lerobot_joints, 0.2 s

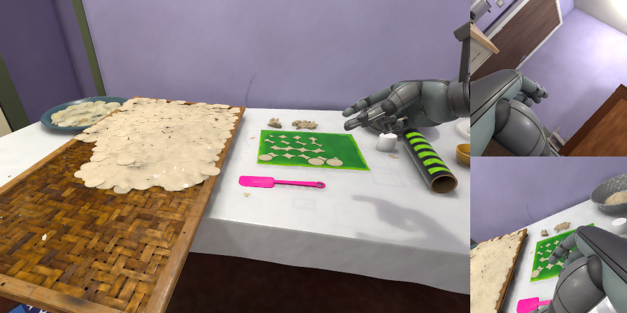R joints -28 51 140 -12 -79 154, 402 -575 198, 86 -3 -51, -12 -98 -15, 58, tips 18 3 148, 18 104 149, 7 52 89, -12 47 79, -25 46 71. L joints -6 9 112 -43 -12 128, 623 320 215, 88 -47 -2, -46 -85 -26, 114, tips 18 13 147, 25 -124 148, 5 -124 149, -15 -125 145, -33 -123 122. Torso joints 768. Camera 523 -33 412, 18 -84 -51, -98 -20 -1
{"right_j1.pos": -28.1, "right_j2.pos": 51.1, "right_j3.pos": 139.6, "right_j4.pos": -12.0, "right_j5.pos": -79.3, "right_j6.pos": 153.8, "right_grip.pos": 51, "right_thumb_x.pos": 18.2, "right_thumb_y.pos": 2.5, "right_thumb_z.pos": 148.2, "right_index_x.pos": 18.1, "right_index_y.pos": 104.4, "right_index_z.pos": 149.2, "right_middle_x.pos": 7.1, "right_middle_y.pos": 51.7, "right_middle_z.pos": 88.9, "right_ring_x.pos": -11.8, "right_ring_y.pos": 47.3, "right_ring_z.pos": 78.7, "right_little_x.pos": -25.1, "right_little_y.pos": 46.3, "right_little_z.pos": 70.8, "left_j1.pos": -5.7, "left_j2.pos": 9.4, "left_j3.pos": 111.5, "left_j4.pos": -43.3, "left_j5.pos": -12.1, "left_j6.pos": 128.3, "left_grip.pos": 100, "left_thumb_x.pos": 17.9, "left_thumb_y.pos": 12.6, "left_thumb_z.pos": 147.0, "left_index_x.pos": 25.1, "left_index_y.pos": -124.1, "left_index_z.pos": 148.4, "left_middle_x.pos": 4.7, "left_middle_y.pos": -124.5, "left_middle_z.pos": 149.1, "left_ring_x.pos": -14.9, "left_ring_y.pos": -125.3, "left_ring_z.pos": 144.7, "left_little_x.pos": -33.4, "left_little_y.pos": -123.0, "left_little_z.pos": 122.4, "t1.pos": 768.0}

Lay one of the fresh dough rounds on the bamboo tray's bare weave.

{"right_j1.pos": -28.8, "right_j2.pos": 54.4, "right_j3.pos": 136.4, "right_j4.pos": -8.6, "right_j5.pos": -77.3, "right_j6.pos": 152.7, "right_grip.pos": 39, "right_thumb_x.pos": 18.2, "right_thumb_y.pos": 12.6, "right_thumb_z.pos": 145.7, "right_index_x.pos": 18.1, "right_index_y.pos": 94.2, "right_index_z.pos": 138.0, "right_middle_x.pos": 7.1, "right_middle_y.pos": 51.7, "right_middle_z.pos": 88.8, "right_ring_x.pos": -11.9, "right_ring_y.pos": 47.4, "right_ring_z.pos": 78.6, "right_little_x.pos": -25.1, "right_little_y.pos": 46.0, "right_little_z.pos": 71.3, "left_j1.pos": -5.7, "left_j2.pos": 9.4, "left_j3.pos": 111.5, "left_j4.pos": -43.3, "left_j5.pos": -12.1, "left_j6.pos": 128.3, "left_grip.pos": 100, "left_thumb_x.pos": 17.9, "left_thumb_y.pos": 12.6, "left_thumb_z.pos": 147.0, "left_index_x.pos": 25.1, "left_index_y.pos": -124.1, "left_index_z.pos": 148.4, "left_middle_x.pos": 4.7, "left_middle_y.pos": -124.5, "left_middle_z.pos": 149.1, "left_ring_x.pos": -14.9, "left_ring_y.pos": -125.2, "left_ring_z.pos": 144.7, "left_little_x.pos": -33.4, "left_little_y.pos": -123.0, "left_little_z.pos": 122.4, "t1.pos": 768.0}
